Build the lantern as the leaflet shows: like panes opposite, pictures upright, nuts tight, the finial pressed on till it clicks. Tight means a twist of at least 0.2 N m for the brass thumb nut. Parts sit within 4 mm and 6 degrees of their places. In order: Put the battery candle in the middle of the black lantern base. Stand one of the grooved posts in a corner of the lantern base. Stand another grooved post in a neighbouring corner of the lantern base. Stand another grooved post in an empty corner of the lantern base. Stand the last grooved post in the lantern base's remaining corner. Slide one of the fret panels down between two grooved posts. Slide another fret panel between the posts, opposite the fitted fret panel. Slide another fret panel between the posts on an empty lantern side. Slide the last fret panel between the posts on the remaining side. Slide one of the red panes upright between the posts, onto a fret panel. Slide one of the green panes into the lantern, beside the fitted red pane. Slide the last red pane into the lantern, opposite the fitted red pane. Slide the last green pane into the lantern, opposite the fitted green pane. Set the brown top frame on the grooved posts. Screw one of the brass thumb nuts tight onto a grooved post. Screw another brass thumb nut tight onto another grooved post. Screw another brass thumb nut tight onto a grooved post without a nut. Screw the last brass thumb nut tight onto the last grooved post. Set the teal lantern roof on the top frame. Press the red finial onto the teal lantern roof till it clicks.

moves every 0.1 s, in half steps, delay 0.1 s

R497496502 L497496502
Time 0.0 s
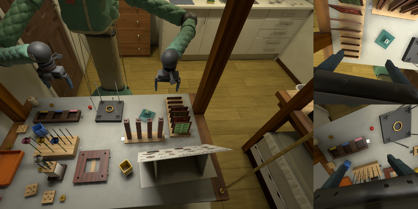C551 R378658412500600500600500497110e271643465 L523670423500600500400500503110e561621544

L498494514
L498492532
L498490558
L496486582
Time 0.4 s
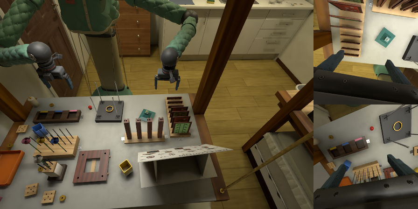C551 R378658412500600500600500497110e271643465 L523669429500600500400500503110e564616550

L496482595
L497482602
L496484598
R498500501 L497484597
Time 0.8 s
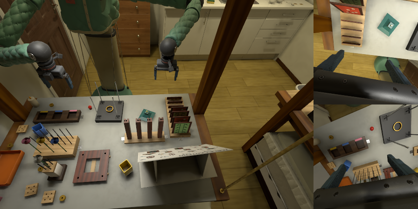C551 R378658412500600500600500497110e271643466 L522666449500600500400500503110e569588565

L498484594
R498498501 L496482595
L496484582e486404534
L498486565e490438529
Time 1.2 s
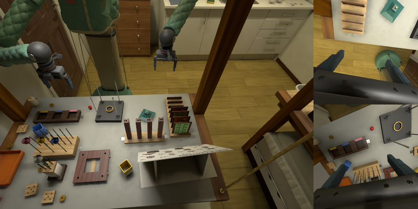C551 R378658412500600500600500497110e271643465 L521664467500600500400500503110e567556574

L498492542
L499494518500500500500
hold
hold
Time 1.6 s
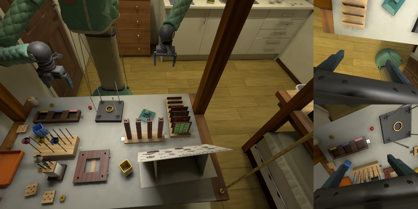C551 R379658412500600500600500497110e271643465 L521663472500600500400500503110e565550577

hold
hold
hold
L497494505
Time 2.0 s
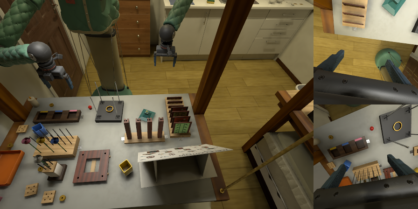C551 R378658412500600500600500497110e271643465 L521663472500600500400500503110e565550577

L495492507
hold
hold
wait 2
B500503501
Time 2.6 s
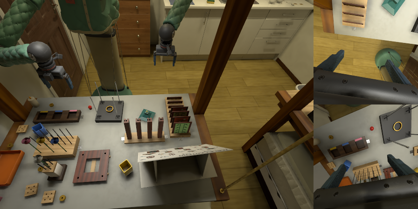C551 R378658412500600500600500497110e271643465 L521663473500600500400500503110e565549577

B501507501
B502512502
B502516503
B502520503
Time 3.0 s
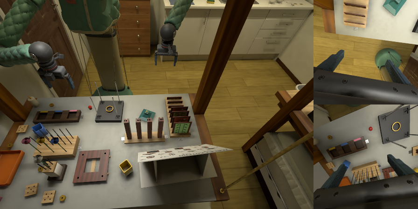C551 R383658411500600500600500498110e277643464 L524662473500600500400500502110e570549578

B503524504
B504528505
B504532506
B504535506
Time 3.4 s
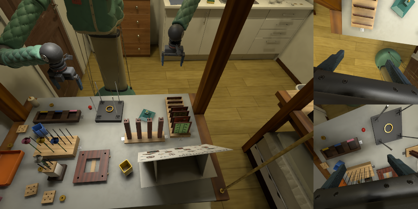C551 R396658410500600500600500499110e290643461 L537663473500600500400500501110e581549579

B505538506
B505541507
B505543508
B505546508
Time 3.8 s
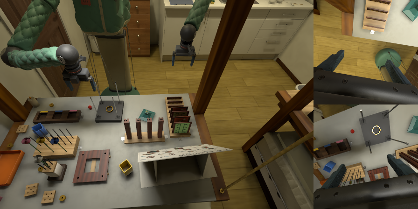C551 R416658408500600500600500501110e309643457 L555663474500600500400500499110e598549580

B506548508
B506550509
B506550509
B506551509
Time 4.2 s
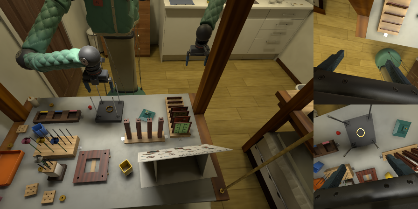C551 R441658406500600500600500503110e333643452 L579663476500600500400500496110e619549583

B506551509
B506551509
B506551509
B506551509
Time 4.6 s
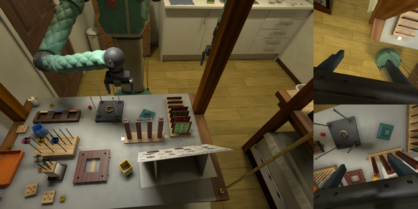C551 R467658405500600500600500506110e358643448 L603663478500600500400500494110e641549586

B506551509
B506548508
B506547508
B506544508
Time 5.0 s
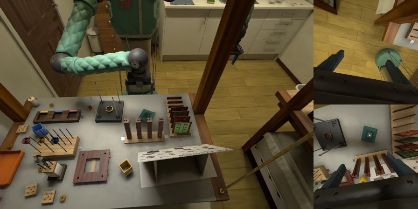C551 R492658404500600500600500508110e382643445 L627663481500600500400500491110e661549590

B505542507
B505539507
B504537506
B504534506
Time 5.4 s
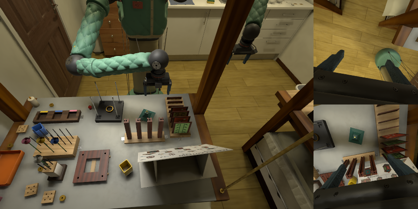C551 R513658404500600500599500511110e401643443 L646663484500600500401500489110e678549593

B504530505
B503525505
B502521504
B502517503
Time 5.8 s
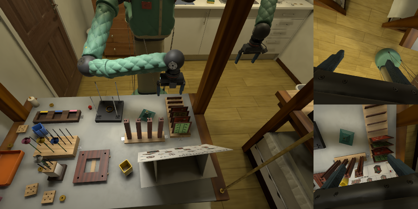C551 R529658405500600500599500512110e415643442 L660663486500600500401500488110e689549596

B502513502
B501509501
hold
hold
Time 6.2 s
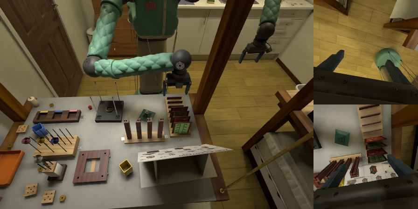C551 R534658405500600500599500513110e419643441 L665663487500600500401500487110e693549597

hold
hold
hold
hold
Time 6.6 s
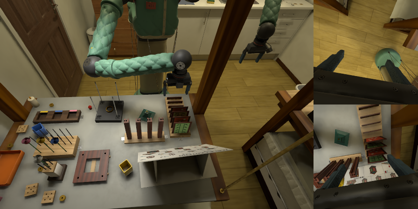C551 R534658405500600500599500513110e419643441 L665662487500600500401500487110e693549597

R477498506500506500460e480484498
R449498510499512498460e445466498
R416498513500518497460e406442501
R396500516500522497500e383424506
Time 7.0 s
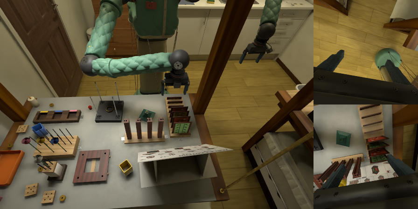C551 R528658406500600500600500507110e407636442 L665663487500600500401500487110e693549597

R385500520502524496500e377416516
R387502521502526496500e388446530
R388502520500526497500
R390502519500526497464
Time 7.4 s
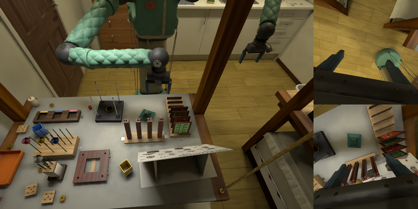C551 R504659409502600500599498489081e381625448 L665662487500600500401500487110e693549597

R391500517500526497500
R390502519500524497500
R387504518500526497500
R388502517500526497500
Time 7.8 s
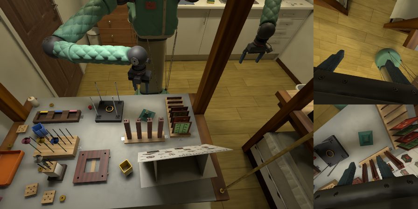C551 R482660412505600499596495471056e360623462 L665663487500600500401500487110e693549597

R387502518499524498500
R387502518499524498500
R390502519499526498500
R388502517499526498500
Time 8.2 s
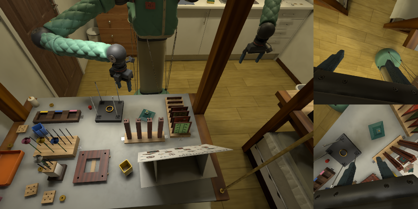C551 R459661415506600497589494454056e342619478 L665663487500600500401500487110e693550597

R387502518498526497500
R387504518498526497500
R388502517499526498500
R390502519499524498500
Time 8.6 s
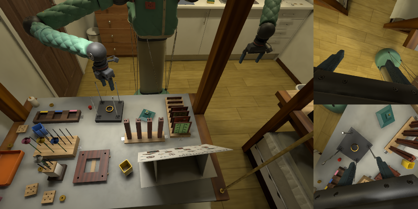C551 R435662419507600494578491438056e327611498 L665663487500600500401500487110e693550597

R390504519499524498500
R388506517499524498500
R387508515498526497500
R390512516498526497500
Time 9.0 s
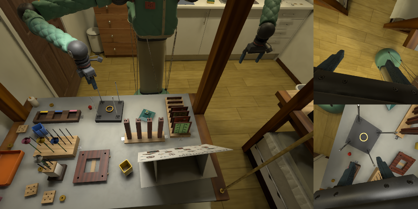C551 R412663422507599492566489425056e317601517 L665663487500600500401500487110e693550596

R391518517497524500500
R394522518497524500500
R392528519499524498500
R391532517499524498500
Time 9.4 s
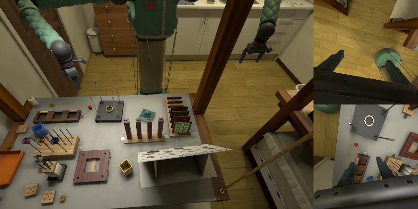C551 R389668424507599489551487415056e311590533 L665663487500600500401500487110e693550596

R394534518497524500500
R396534516497524500500
R394534518497524500500
R397534518497524500500
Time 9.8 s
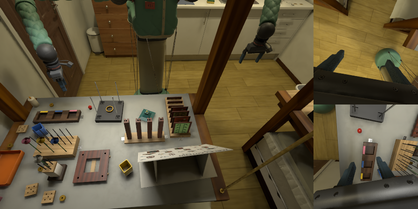C551 R367676427505599487535486407056e309581543 L665663487500600500401500487110e693550596

R398534517497524500500
R398536517497524500500
R396534516496524501500
R398534517496524501500
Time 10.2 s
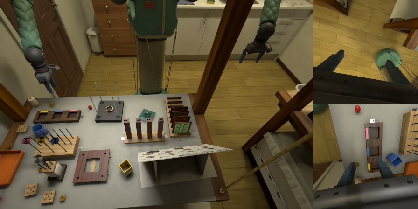C551 R345684430503599484518484403056e309575549 L665662487500600500401500487110e693551596

R397534518497524500500
R397534518497522500500e499502508
R394534518497524500500
R398532517497524502500
